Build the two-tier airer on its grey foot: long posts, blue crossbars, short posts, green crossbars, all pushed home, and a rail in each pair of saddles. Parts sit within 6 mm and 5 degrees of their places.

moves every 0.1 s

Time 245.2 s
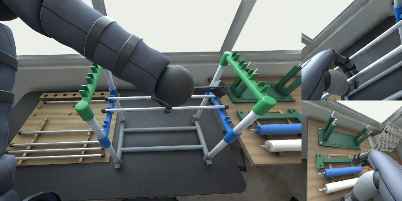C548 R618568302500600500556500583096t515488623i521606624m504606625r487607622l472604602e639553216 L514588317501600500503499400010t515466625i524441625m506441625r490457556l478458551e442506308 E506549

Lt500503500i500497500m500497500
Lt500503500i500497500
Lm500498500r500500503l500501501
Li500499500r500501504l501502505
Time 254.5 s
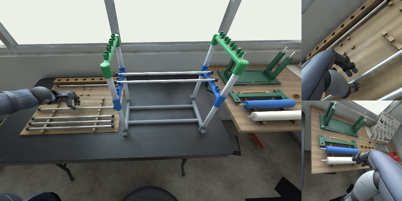C548 R618567302500600500556500583096t515488623i521606624m504606625r487607622l472604602e639553217 L394642361500600500504500400017t515469624i524437625m506437625r490460566l478461560e369554271 E506549

L500513500
L501509500
L500507500
hold
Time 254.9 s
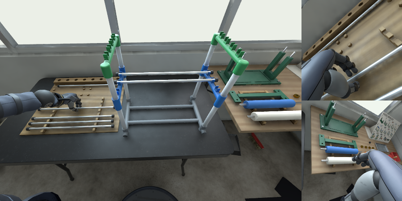C548 R618567302500600500556500583096t515488623i521606624m504606625r487607622l472604602e639553217 L394646361500600500504500400017t515469624i524437625m506437625r490460566l478461560e370555273 E506549

hold
hold
Lt500496500i499505500m500504500
Lt500495500m500505500
Lt500495500i500506500m500505500
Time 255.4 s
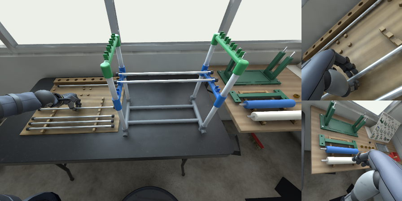C548 R618567302500600500556500583096t515488623i521606624m504606625r487607622l472604602e639553217 L394646361500600500504500400010t515466625i523441626m506441626r490460566l478461560e370555273 E506549

Lt500495500i500506500m500505500
Lt501500500i500501500m500503500
Lt501492497i499503498m500503498r500500499l501500499
Lt502485495i498506497m500505497r500500497l501500497
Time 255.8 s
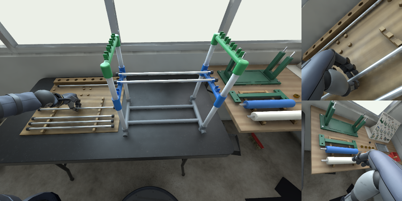C548 R618567302500600500556500583096t515488623i521606624m504606625r487607622l472604602e639553217 L394646361500600500504500400008t515466624i524442625m506442625r490460565l479461559e370555273 E506549

Lt502479492i498509496m500507495
Lt502481493m500508496r500500497
L500496500r500500497l501500498
L500492500i499510497l501500498
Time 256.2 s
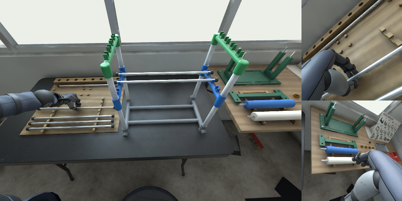C548 R618567302500600500556500583096t515488623i521606624m504606625r487607622l472604602e639553217 L394645361500600500504500400006t515464624i523442625m507442625r490460562l479461556e370555273 E506549

L500485500r500500497l500500498
L500478500r500499497l500500498
L501468500
L501458500500500501500m499509496r500499497l500499498
